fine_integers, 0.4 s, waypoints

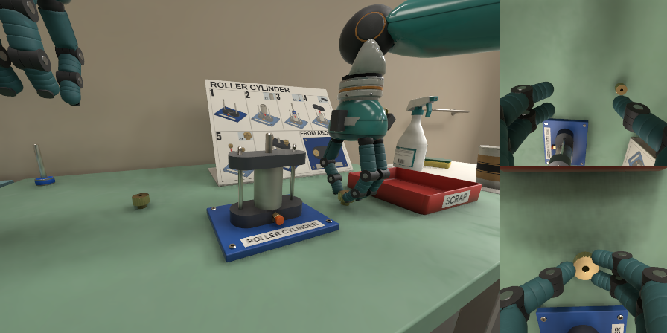R 498 -158 31, 1 1 -100, -91 -41 -1, 14, tips 0 -16 144, 12 16 146, -12 14 146. L 385 207 181, -1 1 -100, 91 41 0, 57, tips 0 38 145, 12 -37 146, -12 -36 146. Base. Head 1 13. Camera 193 2 141, 97 2 -22, 2 -100 0
49811,-15782,3106,-26321,16939,-75,1432,0,-1638,14439,1152,1569,14579,-1151,1438,14611,38494,20697,18077,-16962,-26330,-29,5699,0,3756,14516,1152,-3674,14634,-1151,-3633,14645,0,0,0,241,2234

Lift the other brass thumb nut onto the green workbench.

49769,-15670,2588,-26315,17020,-97,0,0,-438,13939,1151,519,14179,-1152,538,14210,38506,20681,18065,-16964,-26327,-32,5703,0,3755,14495,1151,-3699,14634,-1151,-3618,14646,2,-5,-1,239,2233
